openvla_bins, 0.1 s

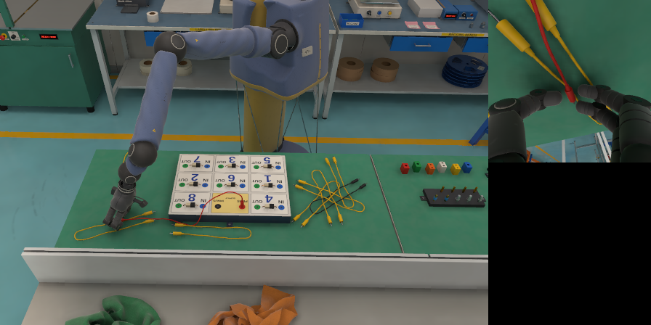R -471 215 1484, -34 70 64, -30 56 -77, 23, tips 0 -23 159, 15 22 160, -15 22 160. Base. Camera 1194, 2 -73 -68

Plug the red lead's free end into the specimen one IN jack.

128 128 128 128 128 128 22 128 128 128 128 127 128 128 127 128 128 128 128
